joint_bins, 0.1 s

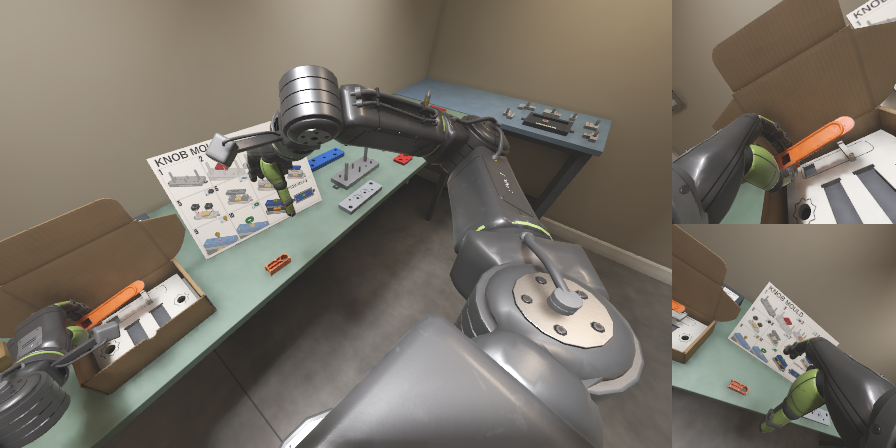R joints 85 56 -61 130 63 -96 65, 443 -198 1129, 9 0 -100, 100 0 9, 96, tips 15 -12 123, 23 106 124, 6 106 125, -10 40 66, -21 39 59. L joints 65 52 -94 111 -6 -61 107, 566 199 924, 52 -11 -85, -85 -17 -50, 26, tips 15 -25 124, 24 -66 125, 6 -66 125, -10 -43 56, -22 -41 51. Torso joints 455. Base. Head -40 46. Camera 85 -52 1425, 53 -45 -72, -64 -77 0

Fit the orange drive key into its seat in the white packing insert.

128 128 128 128 128 128 128 255 128 128 128 128 128 128 128 128 128 128 128 128 128 128 128 125 126 128 124 123 131 131 29 128 128 128 128 128 128 128 128 128 128 128 128 128 128 128 128 128 128 128 128 128
